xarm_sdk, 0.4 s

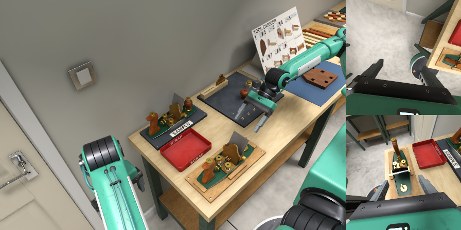R 438 -34 152, 7 75 -66, 99 -11 -2, 85. L 463 527 260, 0 0 -100, 0 -100 0, 110. Base. Camera 90 627 894, 56 -46 -69, -69 -72 -9
right.set_servo_cartesian([438.4, -34.2, 152.3, -178.0, -48.5, 82.2])
right.set_gripper_position(653)
left.set_servo_cartesian([462.6, 527.3, 260.3, 179.9, 0.1, 0.0])
left.set_gripper_position(850)
base.move(0.0, 0.0, 0.0)

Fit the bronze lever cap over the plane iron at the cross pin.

right.set_servo_cartesian([511.9, -107.2, 158.8, -168.3, -35.6, 57.5])
right.set_gripper_position(323)
left.set_servo_cartesian([463.1, 527.3, 260.0, 180.0, 0.1, 0.0])
base.move(-0.1, 0.0, 0.0)
